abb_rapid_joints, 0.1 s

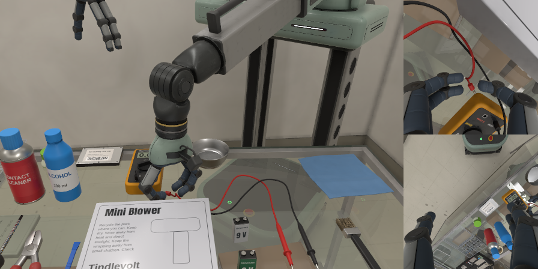R joints 1 97 186 0 -97 -91, 652 -178 257, 0 0 -100, 0 100 0, 126, tips 0 -75 146, 12 74 147, -12 74 147. L joints -2 75 277 0 -71 169, 741 151 2, 7 0 -100, 97 -22 7, 22, tips 0 20 129, 12 -19 131, -12 -19 131. Torso joints 677. Camera 1095 526 444, -67 -55 -50, -64 77 0
T_ROB_R: MoveAbsJ [0.7,97.1,186.1,0.0,-97.1,-90.8], vmax, fine, tool0;
T_ROB_R: g_MoveTo 126.1;
T_ROB_R: Set_thumb [0.0,-74.9,145.6];
T_ROB_R: Set_index [11.5,73.6,146.8];
T_ROB_R: Set_middle [-11.5,73.6,146.7];
T_ROB_L: MoveAbsJ [-1.5,75.0,276.9,0.0,-70.8,169.1], vmax, fine, tool0;
T_ROB_L: g_MoveTo 22.1;
T_ROB_L: Set_thumb [0.0,20.1,129.1];
T_ROB_L: Set_index [11.5,-19.2,130.5];
T_ROB_L: Set_middle [-11.5,-19.1,130.8];
Set_torso [676.5];

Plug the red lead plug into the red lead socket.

T_ROB_L: MoveAbsJ [-1.5,75.0,276.7,0.0,-70.7,169.1], vmax, fine, tool0;
T_ROB_L: g_MoveTo 20.4;
T_ROB_L: Set_thumb [0.0,17.7,129.2];
T_ROB_L: Set_index [11.5,-16.8,130.5];
T_ROB_L: Set_middle [-11.5,-16.7,130.9];
